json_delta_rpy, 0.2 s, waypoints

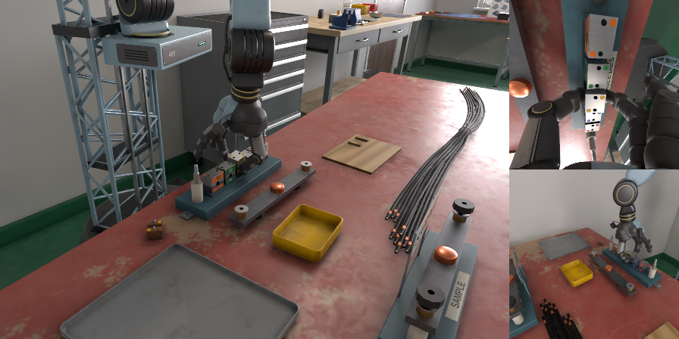R 504 -340 62, -16 15 -98, -96 23 19, 24, tips 0 -24 175, 30 94 176, 0 23 177, -30 94 176. Camera 812 -1107 477, -29 84 -47, 94 34 3

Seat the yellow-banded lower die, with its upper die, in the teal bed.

{"arm": {"position": {"x": 1.1, "y": 0.3, "z": -3.9}, "rotation": {"roll": 0.1, "pitch": -0.2, "yaw": 0.1}, "grip": 0.06, "thumb": {"thumb_x": 0.0, "thumb_y": 16.0, "thumb_z": -6.0}, "index": {"index_x": 0.0, "index_y": -0.1, "index_z": 0.1}, "middle": {"middle_x": 0.0, "middle_y": -24.0, "middle_z": -10.0}, "ring": {"ring_x": 0.0, "ring_y": 0.2, "ring_z": 0.4}}}
